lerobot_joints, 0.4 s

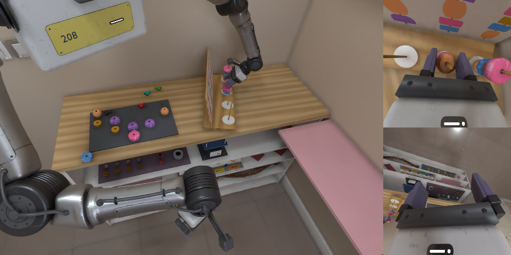R joints 43 14 -63 82 44 -93 55, 506 -43 1082, 0 0 -100, 0 -100 0, 94. L joints 1 68 -66 51 120 -69 0, 71 620 939, -49 -45 -74, -67 74 0, 42. Torso joints 662. Base. Camera 630 -195 1679, -46 45 -76, 69 73 1
{"right_j1.pos": 43.1, "right_j2.pos": 14.1, "right_j3.pos": -62.9, "right_j4.pos": 82.1, "right_j5.pos": 43.6, "right_j6.pos": -93.1, "right_j7.pos": 55.3, "right_grip.pos": 100, "left_j1.pos": 0.9, "left_j2.pos": 67.5, "left_j3.pos": -65.6, "left_j4.pos": 51.3, "left_j5.pos": 119.6, "left_j6.pos": -69.1, "left_j7.pos": 0.0, "left_grip.pos": 44, "t1.pos": 662.1, "forward.pos": 0.0, "left.pos": 0.0, "turn_left.pos": 0.0}

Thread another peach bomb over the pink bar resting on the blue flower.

{"right_j1.pos": 43.1, "right_j2.pos": 14.1, "right_j3.pos": -62.9, "right_j4.pos": 82.1, "right_j5.pos": 43.6, "right_j6.pos": -93.1, "right_j7.pos": 55.3, "right_grip.pos": 100, "left_j1.pos": 1.2, "left_j2.pos": 66.2, "left_j3.pos": -65.5, "left_j4.pos": 49.3, "left_j5.pos": 119.2, "left_j6.pos": -69.3, "left_j7.pos": -0.6, "left_grip.pos": 58, "t1.pos": 662.1, "forward.pos": -0.1, "left.pos": -0.2, "turn_left.pos": 0.0}
